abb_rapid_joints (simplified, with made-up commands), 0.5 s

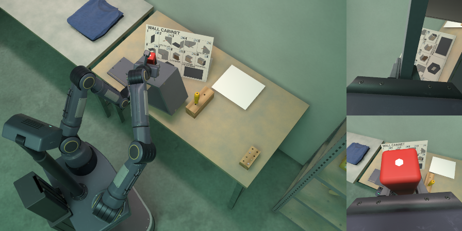R joints -27 54 52 46 114 -63 20, 589 207 533, 58 49 -65, 65 -76 1, 42. L joints 1 39 -14 118 4 -69 99, 609 322 297, 96 26 -1, 8 -36 -93, 17. Torso joints 570. Base. Camera 167 -685 1924, 22 39 -89, 82 -56 -4
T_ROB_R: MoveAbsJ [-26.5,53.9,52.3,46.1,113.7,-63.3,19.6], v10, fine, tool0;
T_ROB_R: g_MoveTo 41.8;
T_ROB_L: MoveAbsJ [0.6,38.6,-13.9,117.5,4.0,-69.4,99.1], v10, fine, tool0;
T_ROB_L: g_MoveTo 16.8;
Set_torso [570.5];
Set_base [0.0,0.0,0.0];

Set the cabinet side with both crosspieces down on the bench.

T_ROB_R: MoveAbsJ [-26.5,53.7,52.3,46.3,113.7,-63.3,19.7], v10, fine, tool0;
T_ROB_R: g_MoveTo 31.9;
T_ROB_L: MoveAbsJ [-9.1,40.3,-17.2,116.5,11.6,-69.1,78.1], v100, fine, tool0;
T_ROB_L: g_MoveTo 0.0;
Set_base [0.2,-0.1,0.0];
